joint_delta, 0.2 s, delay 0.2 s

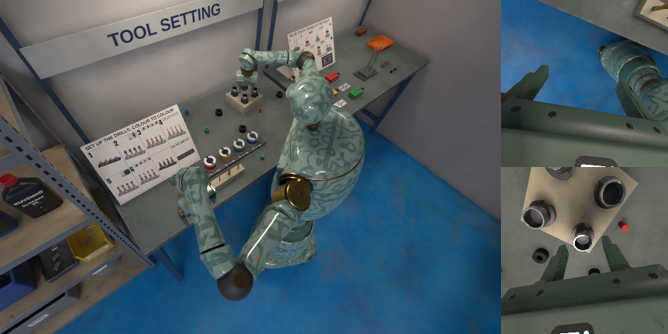R joints 97 73 -90 98 -125 109 -118, 460 -438 128, 0 0 -100, -95 -31 0, 56. L joints 123 79 -94 126 154 -131 71, 353 354 242, 0 0 -100, -42 -91 0, 110. Torso joints 320. Base. Camera 120 653 1069, 13 -54 -83, -94 -33 7

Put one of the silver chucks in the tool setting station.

R485500511503499490587500
